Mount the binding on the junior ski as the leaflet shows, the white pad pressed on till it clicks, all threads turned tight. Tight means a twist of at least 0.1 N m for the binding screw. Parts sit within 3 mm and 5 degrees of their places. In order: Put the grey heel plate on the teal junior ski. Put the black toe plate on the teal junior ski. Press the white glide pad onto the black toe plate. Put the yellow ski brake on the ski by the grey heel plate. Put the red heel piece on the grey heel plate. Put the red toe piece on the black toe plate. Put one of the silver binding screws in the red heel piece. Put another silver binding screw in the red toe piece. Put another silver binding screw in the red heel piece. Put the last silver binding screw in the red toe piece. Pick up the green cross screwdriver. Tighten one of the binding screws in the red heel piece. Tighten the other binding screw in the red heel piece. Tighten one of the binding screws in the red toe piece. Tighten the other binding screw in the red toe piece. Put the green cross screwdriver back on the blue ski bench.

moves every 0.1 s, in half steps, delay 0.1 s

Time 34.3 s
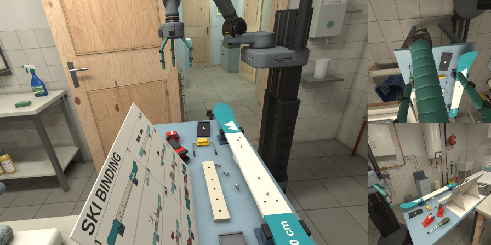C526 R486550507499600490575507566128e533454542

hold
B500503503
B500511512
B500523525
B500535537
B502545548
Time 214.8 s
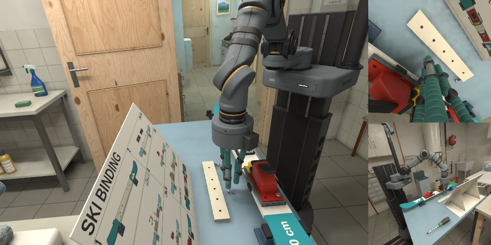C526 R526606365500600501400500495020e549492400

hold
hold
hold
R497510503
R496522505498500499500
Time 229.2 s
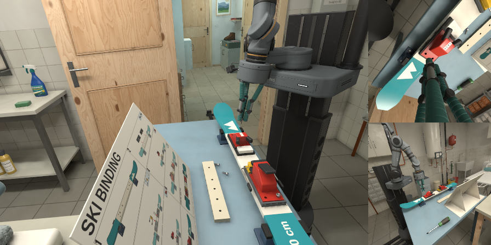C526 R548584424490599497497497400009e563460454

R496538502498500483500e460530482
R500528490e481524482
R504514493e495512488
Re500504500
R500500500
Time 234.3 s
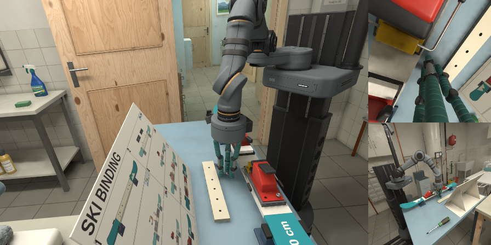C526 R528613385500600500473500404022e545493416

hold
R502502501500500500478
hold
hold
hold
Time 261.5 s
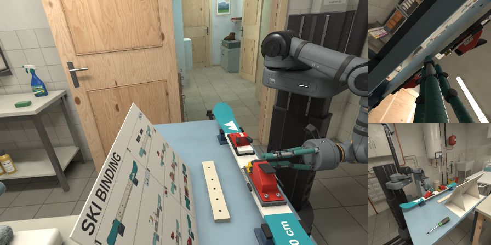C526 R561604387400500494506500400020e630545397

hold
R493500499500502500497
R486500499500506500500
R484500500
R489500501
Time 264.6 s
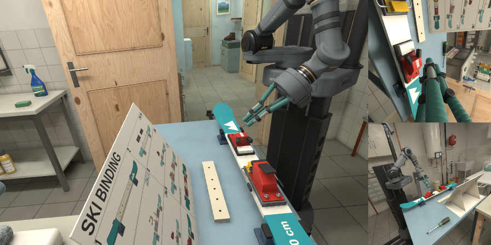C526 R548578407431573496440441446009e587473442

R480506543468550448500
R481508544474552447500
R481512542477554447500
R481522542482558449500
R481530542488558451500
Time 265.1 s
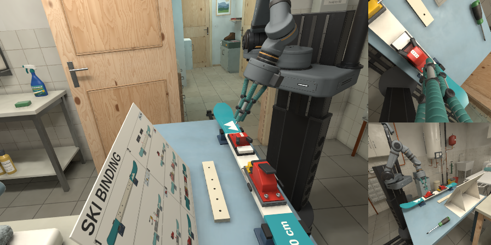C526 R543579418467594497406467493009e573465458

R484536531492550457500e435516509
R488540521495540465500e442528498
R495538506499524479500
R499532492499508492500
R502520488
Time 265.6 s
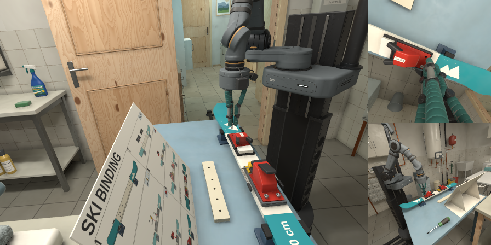C526 R539590425501600497406502535009e556470458

R501508496
hold
hold
R503504497
R502510494
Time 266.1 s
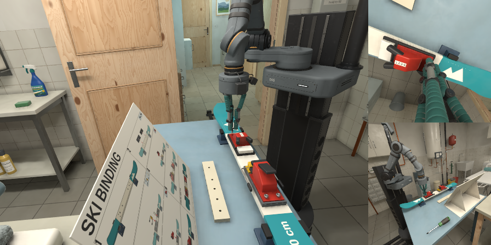C526 R539591424501600497406502534009e556470457

R501514496
R500514500
R500514503
R500512500
R500508500
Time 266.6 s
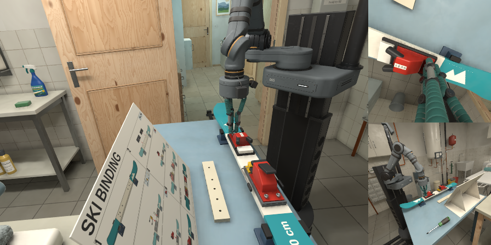C526 R540595423501600497406502534009e555473454

hold
hold
hold
R500500500500500500510
R500500500500500500506
hold
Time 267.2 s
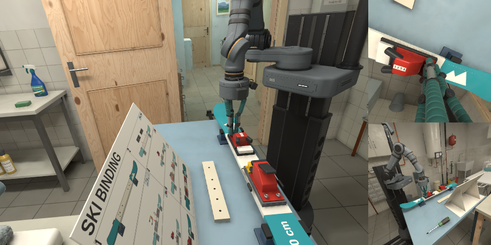C526 R540596423501600497406502534010e555473454

hold
hold
hold
R500480503
R496462507500500500503
R476458514500498503500
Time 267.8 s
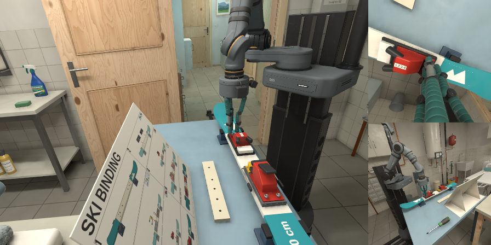C526 R540593423501600497406502534016e555472455

R450466516502494504507
R423488509502490507500
R403510498501488508509
R397522493502488510500
R396522494504486511509
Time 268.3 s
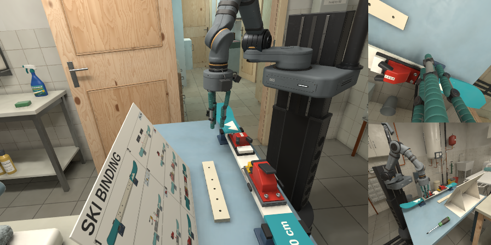C526 R521589425496600497404497527031e550471459

R396520494503486513500
R394520493501486511508
R394520493501486511500
R394520493503488513508
R395520491503488513500
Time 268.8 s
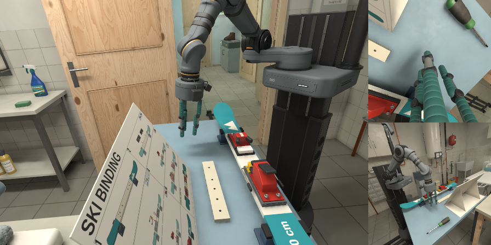C526 R493594424488599499402488514043e536480455

R397520493503486513508
R397520493503486513500
R401520494504488511505
R417516494502490510500
R439512496502492510500
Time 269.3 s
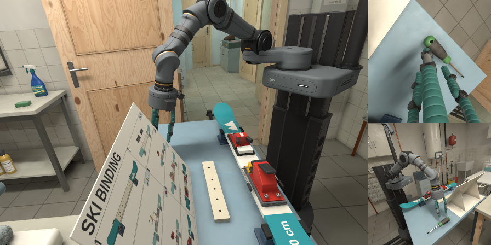C526 R466599423480598500402480502057e523493451

R467506499
R488502498
hold
hold
R494514498499502502500e497516503
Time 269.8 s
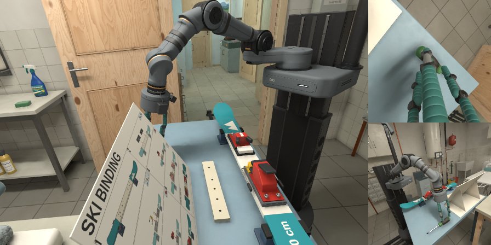C526 R460600422476597500403476500057e519497450

R487526497499504502500
R486532499499504502500
R488532495
R491530498499502502500
R494524501
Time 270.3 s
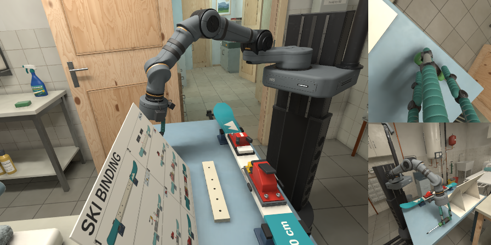C526 R457608422475597500403475503057e517505449

R496514502500500500500
hold
hold
R500500500500500500477
R500500500
hold
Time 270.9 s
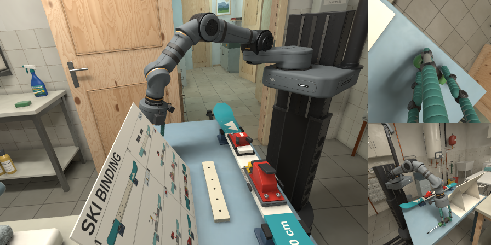C526 R457610422475597500403475503056e516506448

hold
hold
hold
hold
hold
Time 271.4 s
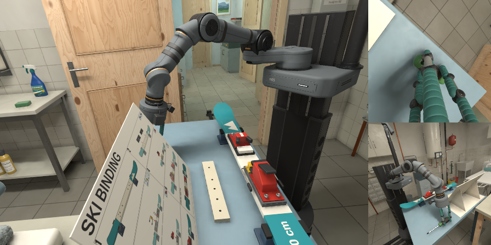C526 R457610422476597500403476503047e516506448

R502478501
R506454502
R521430507
R535416508501496498500
R540404502503490497500
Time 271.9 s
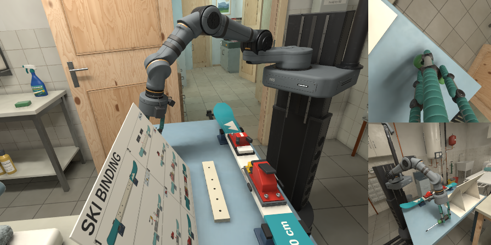C526 R459601422475597500403475503046e519499450

R543406492505484497500
R562428476508472494500
R583456465512462492500
R596478460512454492500
R601492459512450492500
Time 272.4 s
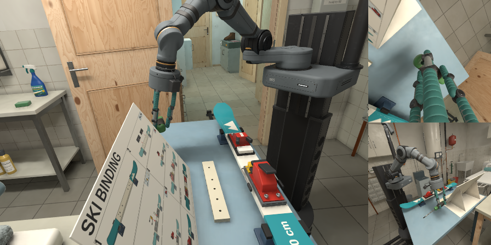C526 R476580417479598500405479477046e533480451

R603500461510450490500e544484485
R603502461509450489500
R602502462509450489500
R603500461508450491500
R603500458508450491500
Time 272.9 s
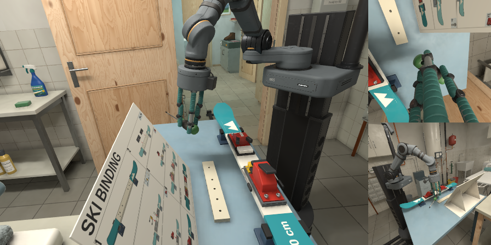C526 R503580407486599500425489435046e545475446

R603500461508450491500
R603500461505450491500
R601500459505450491500
R600500461505450491500
R600500461504450493500
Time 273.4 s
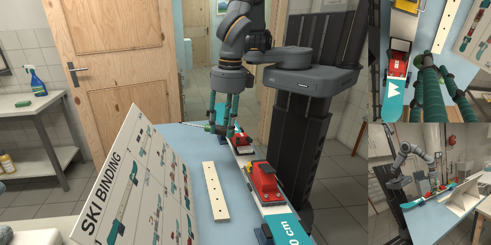C526 R531580396493600500463498407046e556472439

R600504461502452491500
R597512464502454491500
R575538472501462493500
R551560480499474494500
R523560491500488497500
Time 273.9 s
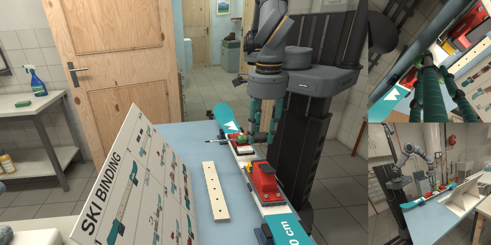C526 R555586386499600501503501400046e565475429

R507544498498496499500e499530486
R502522501
hold
hold
R498500499
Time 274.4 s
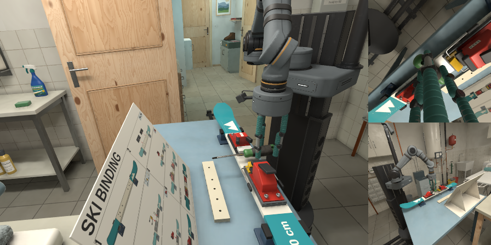C526 R557594386500600500507500400046e564479427

R500502500
R502508501
R502516501
R502518501
R500516500500500500510
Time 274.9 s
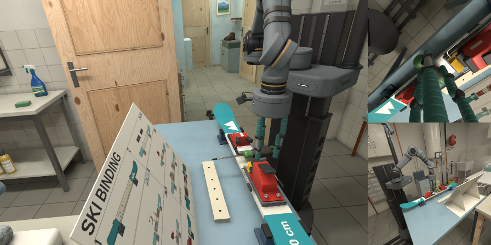C526 R557596386500600500506500400046e564480426

R499508502500500500508
R499502502
R500500500
hold
hold
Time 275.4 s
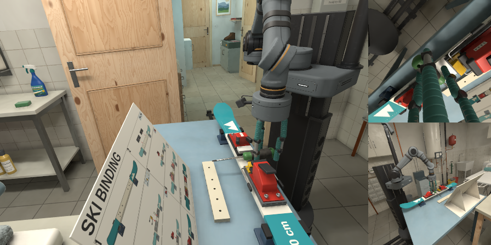C526 R557598386500600500506500400055e564481425

hold
hold
hold
hold
hold
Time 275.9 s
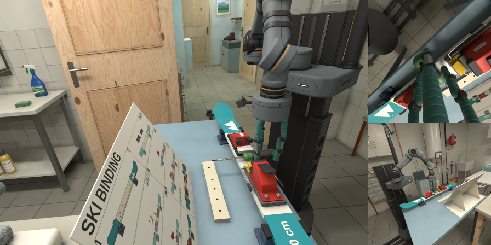C526 R557598386500600500506500400055e564481425

R500478500
R500454500
R504436501500496510500
R509434502501492524500
R515444504501488537500
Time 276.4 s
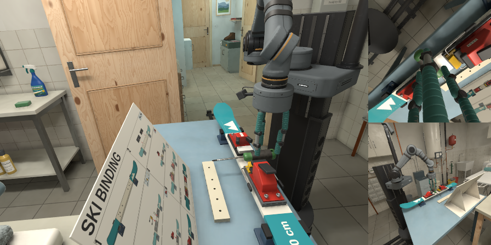C526 R557589386498600500508500400055e566476429

R517458504501484545497
R517472501503482549500
R517484501503484549500
R517492501505484551500
R517496501506484552500
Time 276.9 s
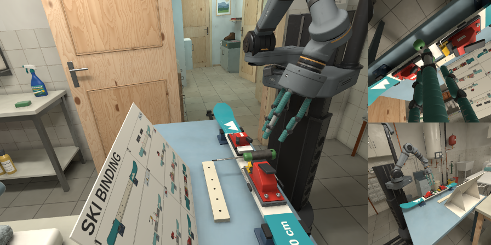C526 R562579387460592498520506402052e583471431

R518496500506486552500
R520496501506486552500
R519498503509488552497
R520502504510490550500e590576457
R520510501510490547500e589586455
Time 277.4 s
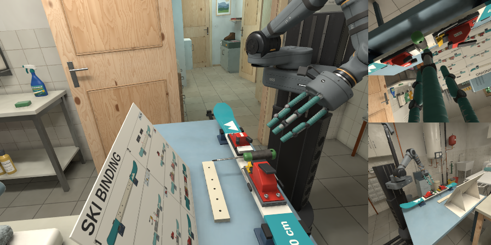C526 R567578388420560496525526407049e610486417

R519520503510492545500e587594455
R517530504510494542500e581606458
R516544506509494539500
R513556503509494533500
R510562500508496528500
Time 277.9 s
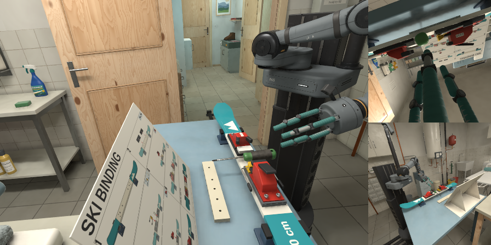C526 R572585388404528494518542411049e628509408

R502562501506498524500
R490556500506500521500
R476534498
R467514499502498501500
R477502499
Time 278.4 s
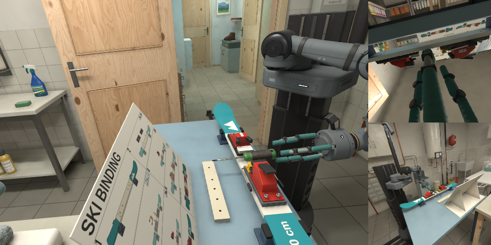C526 R571599388400507494508550414049e636536401

hold
hold
hold
R482504500500506500500
R464506499500510500500
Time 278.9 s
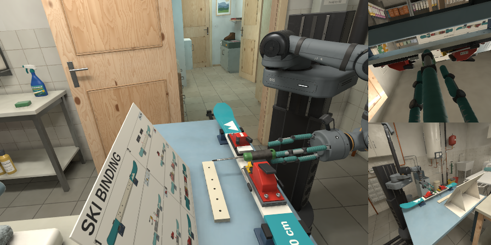C526 R568599388401508493510550414049e634535401

R460506498
R466504498
R479502501
hold
R500500500500500500497
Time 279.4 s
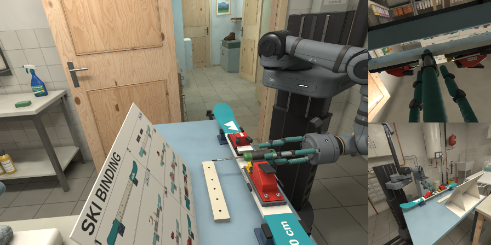C526 R559600388400508498506550414049e627536397

R500500500500500500467
hold
hold
hold
hold
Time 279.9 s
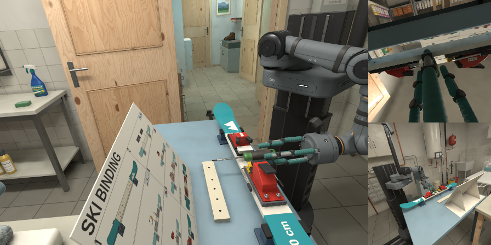C526 R559600388400508498506550414047e627536397

hold
hold
hold
hold
hold
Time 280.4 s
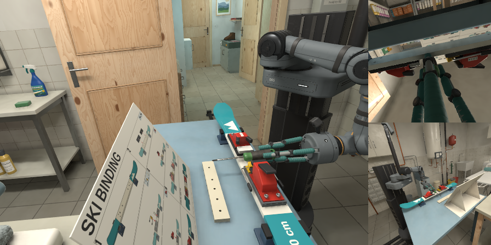C526 R559600388400508498506550414031e627536397

hold
hold
R501478498
R501452498
R500426500
R499408502
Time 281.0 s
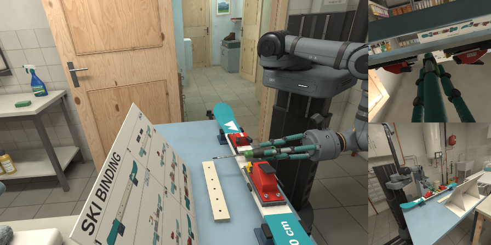C526 R559595388400509497507550414031e627531398

R500398500
R500392500
R500390500e478412523
R500392500
R499392502
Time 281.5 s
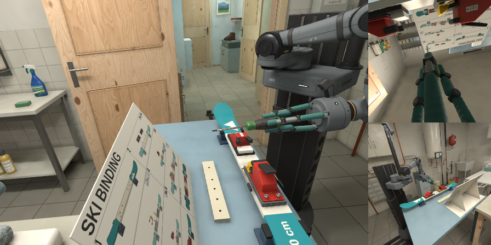C526 R559565388401510498507550414031e622499404

R501392498497500503500
R501394493490502500500
R499398489481504495500e457418542
R494412482467506486500
R492430475454510477500
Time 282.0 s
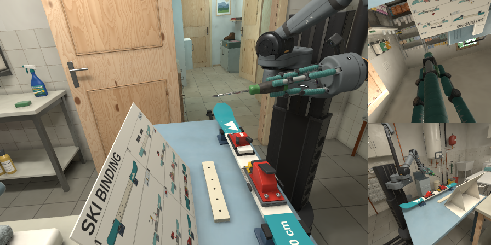C526 R559537386401515498508541409031e611475415

R492450465439516470500
R493468458431522464500
R492484457430526463500
R490496458431532461500
R492502460432538459500
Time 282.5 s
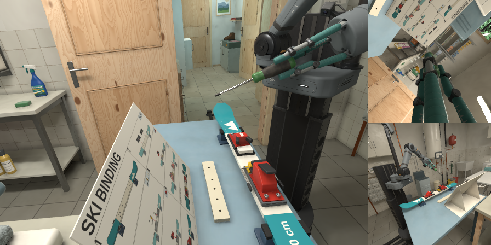C526 R557528378409542499495488401031e600466423

R493504458435542459500
R494504456438548459500
R494504456444552458500
R494506456448556459500
R492506457451560459500e461518478
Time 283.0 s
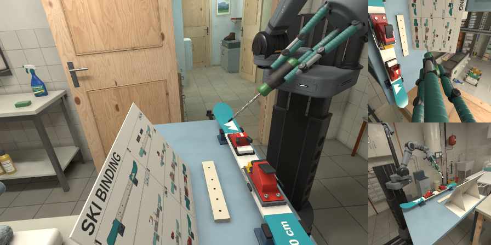C526 R555528366432573500444449435031e590466422

R493504458455564460500
R493504458461568460500
R496504455468572460500
R496504455474574460500
R496504455479574459500
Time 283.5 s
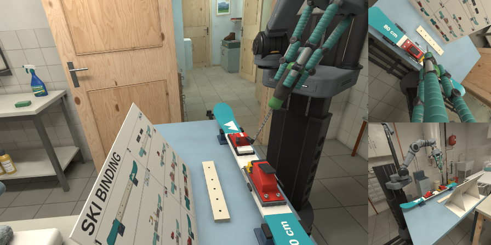C526 R553529355465594501406465502031e580471412

R495508459485574462500
R495532465490566468500
R499560470495552475500
R498580483499530486500e464554493
R498584496e471552513
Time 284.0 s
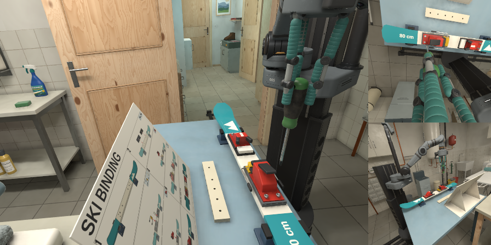C526 R552538344500600501423499564031e567486397

R502572501498500499500e483534520
R503550503e490522515
R504526501
hold
R499500502
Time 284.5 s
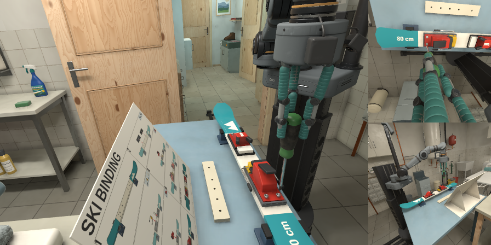C526 R552552344500600500424500565031e564491400

hold
hold
hold
R498502499500454500500
R498502499500408500500
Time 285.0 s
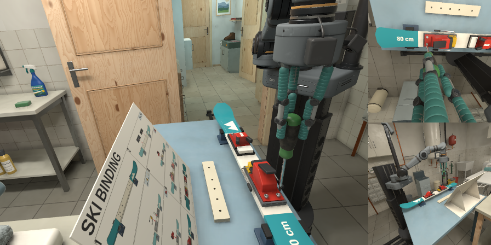C526 R552552344500600500424500565031e564491400

R500502500500392500500
R501502498500392500500e504492501
R501502498498392499500
R501504498501392498500
R501502498500392500500
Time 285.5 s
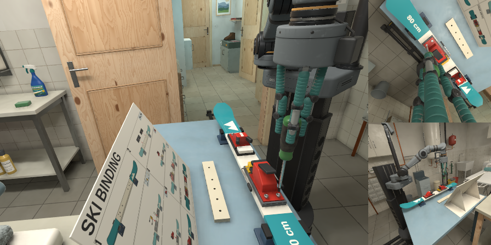C526 R552553344500600500403500477031e565488401

R504502498500392500500
R504502501500390500500e503498503
R502502501500390500500
R499502502501392498500
R502502501500400497500
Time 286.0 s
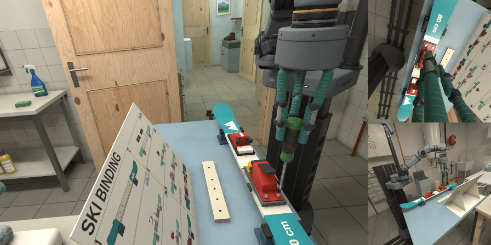C526 R552554344500600500479500402031e566486400

R503502500500436500500
R500500500499476502500
R500498500
hold
hold
